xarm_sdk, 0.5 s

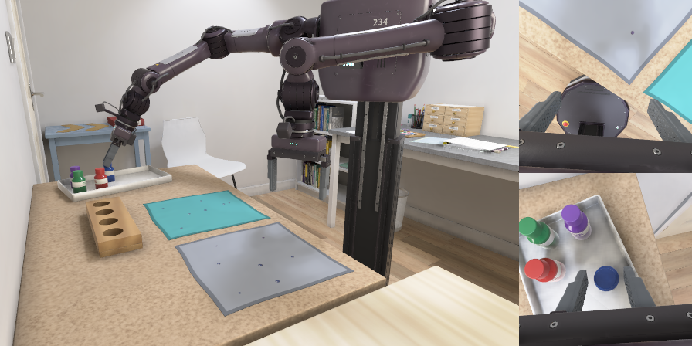R 429 -722 73, 39 -30 -87, -61 -79 0, 45. L 441 -54 92, 0 0 -100, 0 -100 0, 110. Base. Camera 1130 250 335, -83 -49 -27, -50 86 0
right.set_servo_cartesian([429.0, -721.5, 72.7, -179.9, -29.5, -38.0])
right.set_gripper_position(351)
left.set_servo_cartesian([441.1, -54.4, 91.8, -179.9, 0.2, 0.0])
left.set_gripper_position(850)
base.move(0.0, 0.0, 0.0)

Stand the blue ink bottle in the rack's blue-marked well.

right.set_servo_cartesian([427.7, -721.3, 69.7, -180.0, -29.7, -37.9])
right.set_gripper_position(111)
left.set_servo_cartesian([440.6, -53.6, 92.2, -179.9, 0.1, 0.0])
base.move(0.1, 0.2, 0.0)
